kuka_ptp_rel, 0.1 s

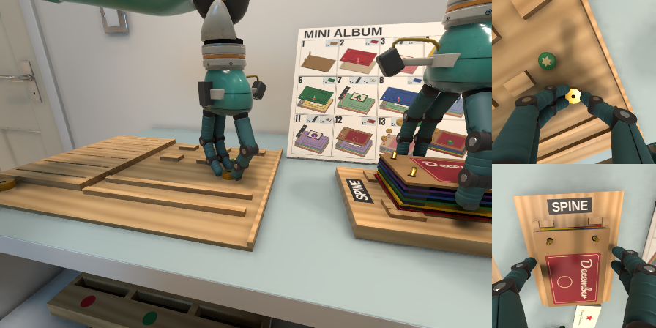R joints 108 39 -81 86 94 -84 54, 518 -25 920, 4 -1 -100, 96 28 4, 114, tips 0 -66 145, 12 65 147, -12 65 147. L joints 89 73 -72 111 90 -81 131, 465 239 883, 1 -1 -100, -29 -96 1, 15, tips 0 18 145, 12 -15 147, -12 -15 146. Torso joints 441. Base. Head 30 21. Camera 185 46 1019, 81 47 -36, 50 -87 0

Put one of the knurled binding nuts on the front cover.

R: PTP_REL {A1 0.26, A2 0.13, A3 0.22, A4 0.05, A5 0.23, A6 -0.32, A7 -0.01}
R: GRIP(114.3)
L: PTP_REL {A1 0.31, A2 0.16, A3 0.23, A4 0.10, A5 0.37, A6 -0.38, A7 0.00}
L: GRIP(0.5)
